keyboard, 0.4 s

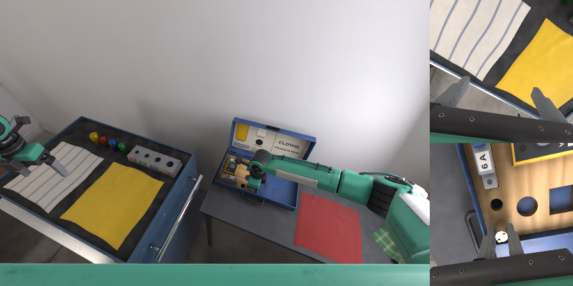R 177 782 403, 0 100 1, 37 -1 93, 19. L -542 506 309, 0 100 0, 100 0 0, 110. Base. Head 0 49. Camera 828, 0 76 65, 100 0 0

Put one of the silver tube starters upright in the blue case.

R> f10 x19
